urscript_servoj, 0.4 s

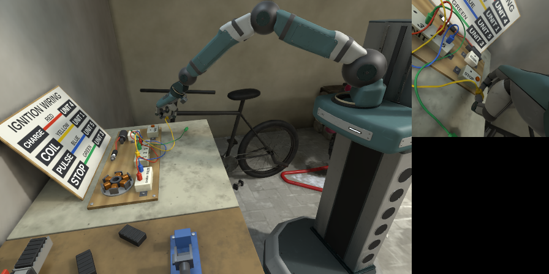R joints 38 58 72 10 -19, 628 -447 901, -7 -20 -98, 92 -39 2, 2, tips 18 34 106, 19 57 108, 6 44 63. Torso joints 672. Base. Camera 727 556 1327, -24 -85 -47, -96 29 -5
servoj([0.6715, 1.0071, 1.2628, 0.1790, -0.3355])
rq_move(249)
set_thumb([0.018, 0.034, 0.106])
set_index([0.019, 0.057, 0.108])
set_middle([0.006, 0.044, 0.063])
set_torso([0.672])
set_base([0.000, 0.000, 0.0000])

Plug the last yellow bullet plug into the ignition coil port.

servoj([0.6732, 0.9752, 1.2055, 0.2860, -0.0332])
rq_move(255)
set_thumb([0.020, 0.050, 0.097])
set_index([0.021, 0.042, 0.098])
set_base([0.000, 0.000, 0.0001])
